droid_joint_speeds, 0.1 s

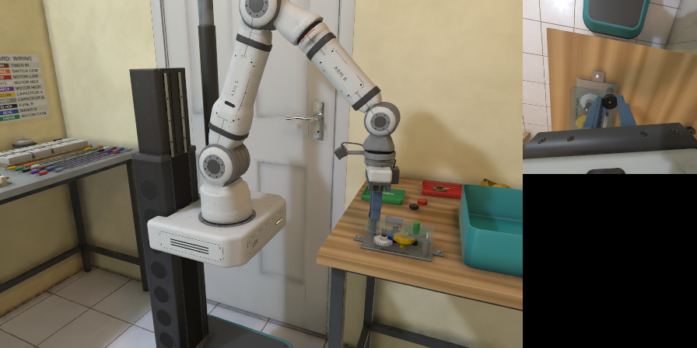R joints -3 13 125 1 43 167, 464 23 885, 0 1 -100, -26 96 1, 23. Torso joints 405. Base. Camera 593 -821 1236, -44 85 -29, 89 45 -2

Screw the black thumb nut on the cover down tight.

[0.00, 0.00, -0.01, 0.00, 0.01, 0.00, 0.65, 0.000, 0.000, 0.000, 0.00]
